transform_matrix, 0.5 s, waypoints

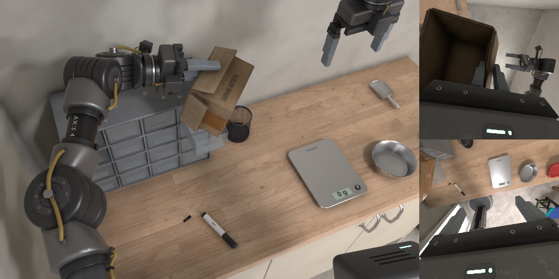R 548 -325 538, 0 0 -100, 0 -100 0, 110. L 668 -72 471, -15 -97 -18, -16 -16 97, 19. Camera 92 189 1083, 54 -24 -81, -39 -92 2
right matrix: 1.000 -0.001 -0.001 0.548 -0.001 -1.000 0.000 -0.325 -0.001 0.000 -1.000 0.538; gripper: 0.110
left matrix: 0.975 -0.160 -0.151 0.668 -0.176 -0.160 -0.971 -0.072 0.132 0.974 -0.185 0.471; gripper: 0.019

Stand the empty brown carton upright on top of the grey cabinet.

right matrix: 1.000 -0.001 0.000 0.548 -0.001 -1.000 0.000 -0.325 0.000 0.000 -1.000 0.538
left matrix: 0.723 -0.673 -0.156 0.675 -0.436 -0.269 -0.859 -0.026 0.536 0.689 -0.488 0.467; gripper: 0.000
